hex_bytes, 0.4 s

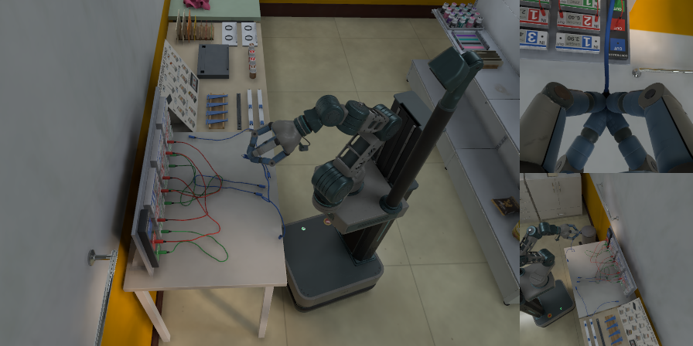R 16 894 760, -82 53 -20, -20 -60 -78, 3, tips 0 -14 155, 13 0 155, 0 8 153, -8 0 153. Base. Camera 2189, 3 79 61, 100 -4 0

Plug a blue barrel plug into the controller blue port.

6887E26B167E880731FFF800800800800800800800800800800800800800800800
